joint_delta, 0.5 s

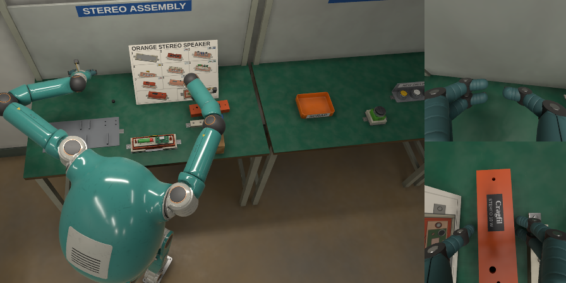R joints 127 30 -100 55 89 -83 -163, 682 -92 32, 22 -31 -93, -81 -58 0, 68, tips 0 -43 145, 12 42 146, -12 42 146. L joints 121 114 -102 125 -141 64 2, 544 519 129, 67 46 -58, 58 -82 1, 21, tips 0 20 129, 12 -18 131, -12 -19 131. Torso joints 346. Base. Camera -384 -491 1591, 49 17 -86, 40 -91 5

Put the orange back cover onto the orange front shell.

R498500500501498502501490t500504500i500495500m500496500 L500500500500500500500499t500499500i500500500m500500500 B500500500
